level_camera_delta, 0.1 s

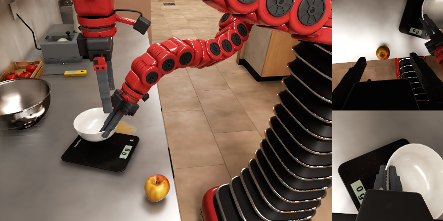R -189 510 601, -57 78 -25, -65 -24 72, 4. L -123 290 466, 0 100 0, -12 0 99, 80. Camera 614, 0 58 82, 100 0 0

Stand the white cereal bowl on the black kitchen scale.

R500501481500496500496 L500500500
